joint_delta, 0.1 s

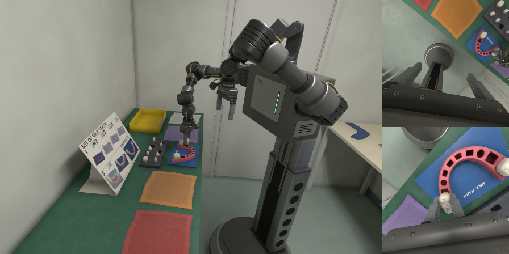R joints 84 62 -121 118 -58 -19 15, 361 -404 879, 0 0 -100, 81 59 0, 25. L joints 125 -6 -87 118 -71 29 -140, 313 -47 1213, 0 0 -100, 0 -100 0, 110. Torso joints 841. Base. Camera 804 818 1588, -32 -85 -43, -94 33 6

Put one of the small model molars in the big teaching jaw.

R489496499492510495495475
